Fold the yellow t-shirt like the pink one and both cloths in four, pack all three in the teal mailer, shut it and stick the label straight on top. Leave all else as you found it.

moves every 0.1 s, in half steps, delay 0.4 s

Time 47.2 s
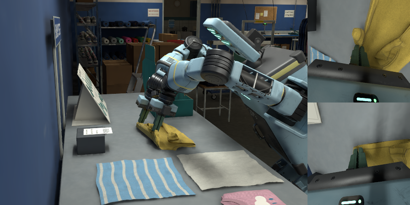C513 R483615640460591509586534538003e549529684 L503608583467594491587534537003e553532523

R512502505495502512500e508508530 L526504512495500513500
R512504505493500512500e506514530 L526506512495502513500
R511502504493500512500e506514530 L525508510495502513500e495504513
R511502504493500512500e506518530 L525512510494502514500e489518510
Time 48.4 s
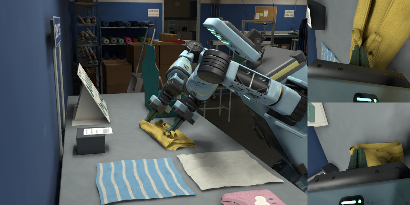C513 R490617643436577497573561530003e554536704 L519612589438577484572564528003e552533530

hold
hold
hold
hold
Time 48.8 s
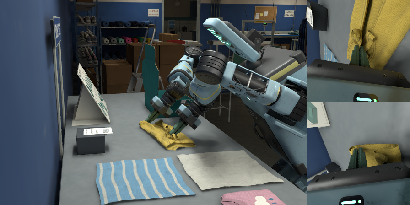C513 R490618643432573495570566528003e555543709 L520615590432571483567570526003e551534535

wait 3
R506498504499500503500e504512513 L504498500498500505500
R513496509e510514520 L507498501497500508500
R517494512498500505500e513518527 L509498505497500508500
R518494509e512520525 L509496505497500508500
R516494510500500504500e511514519 L509496505497500508500
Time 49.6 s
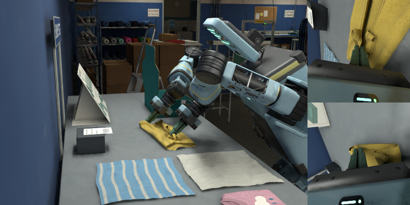C513 R490617643432573495569567528003e555544709 L520615590432571482566570526003e551534536

R516496510499500503500e512516521 L508498503497500508500
Re507508510 L505498502498500505500
hold
hold
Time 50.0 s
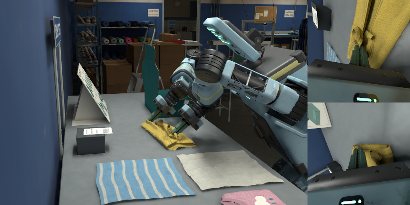C513 R494616645430571494567569527003e557547714 L522615591428566481562575525003e551533540

hold
hold
hold
R500500500500500500513 L500500500500500500523
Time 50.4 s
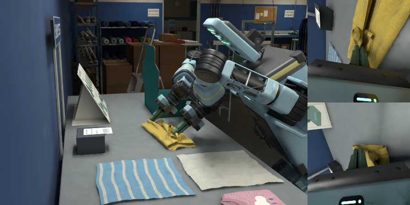C513 R496616646429570494567570527003e559549717 L523614591426564480560577524003e551534542

hold
hold
hold
hold
hold
